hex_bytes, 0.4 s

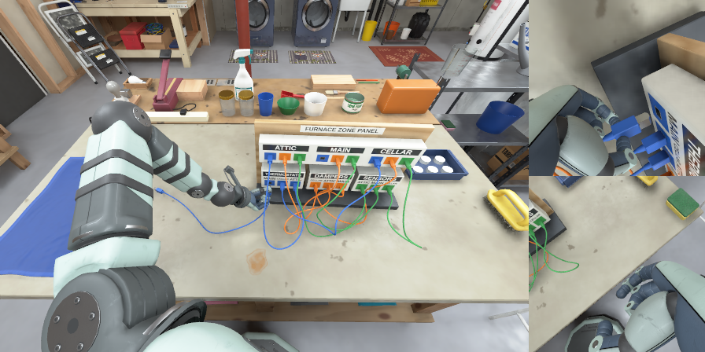R 495 330 98, -78 58 25, 63 72 30, 19, tips 14 17 91, 14 61 92, 5 36 62, -8 34 56. L 25 606 451, 89 8 45, 7 -100 3, 2, tips 13 -28 91, 15 -48 93, 5 -38 52, -9 -37 46. Base. Head 31 49. Camera 678, 0 75 66, 100 0 0

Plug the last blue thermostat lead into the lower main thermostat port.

8387E78417F181C7EED978068508008007BF801800800800800800800800800800800800800FFF800800800800800800800800800800800800800800800800800
